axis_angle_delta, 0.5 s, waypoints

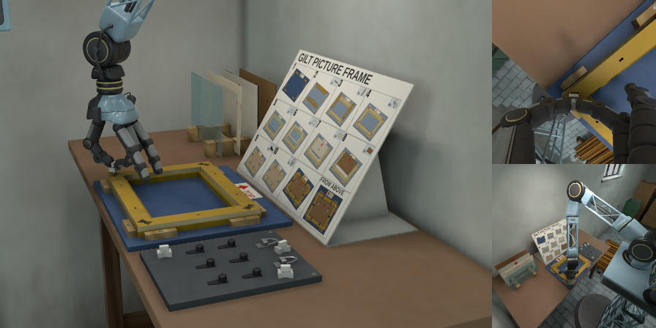R 407 153 48, 0 0 -100, 65 -76 0, 5, tips 0 -16 158, 30 98 175, 0 12 161, -30 100 174. Base. Camera 26 -1308 538, 42 85 -31, 90 -45 0

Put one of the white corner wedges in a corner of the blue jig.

position: 0.0 -0.3 -1.4; rotation: 0.44 0.86 0.26 0.8; gripper: 0.0; thumb: 0.0 1.4 -0.9; index: 0.0 0.0 0.0; middle: 0.0 -2.2 -1.5; ring: 0.0 0.2 -0.1
base: 0.0 0.0 0.0
